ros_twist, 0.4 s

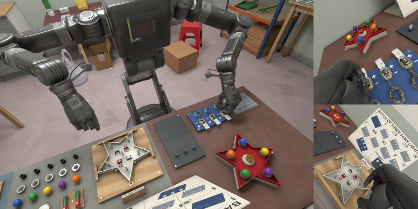R 397 -329 952, 0 0 -100, 94 34 0, 17, tips 15 24 124, 15 69 125, 7 43 74, -10 40 66, -21 39 60. L 457 231 809, -3 -15 -99, -100 0 3, 0, tips 17 -37 106, 19 -57 108, 6 -43 73, -10 -40 66, -21 -39 59. Base. Camera 817 -205 1420, -65 20 -74, 37 93 -8

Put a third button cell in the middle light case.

right_twist: {linear: {x: 0.000, y: 0.000, z: 0.000}, angular: {x: 0.00, y: 0.00, z: 0.00}}
right_gripper: {position: 0.017}
right_thumb: {thumb_x: 0.000, thumb_y: 0.000, thumb_z: 0.000}
right_index: {index_x: 0.000, index_y: 0.000, index_z: 0.000}
right_middle: {middle_x: 0.000, middle_y: 0.000, middle_z: 0.000}
right_ring: {ring_x: 0.000, ring_y: 0.000, ring_z: 0.000}
right_little: {little_x: 0.000, little_y: 0.000, little_z: 0.000}
left_twist: {linear: {x: -0.002, y: 0.001, z: -0.018}, angular: {x: 0.05, y: 0.00, z: -0.01}}
left_gripper: {position: 0.000}
left_thumb: {thumb_x: 0.000, thumb_y: 0.000, thumb_z: 0.000}
left_index: {index_x: 0.000, index_y: 0.000, index_z: 0.000}
left_middle: {middle_x: 0.000, middle_y: 0.000, middle_z: 0.000}
left_ring: {ring_x: 0.000, ring_y: 0.000, ring_z: 0.000}
left_little: {little_x: 0.000, little_y: 0.000, little_z: 0.000}
cmd_vel: {linear: {x: 0.000, y: 0.000}, angular: {z: 0.000}}
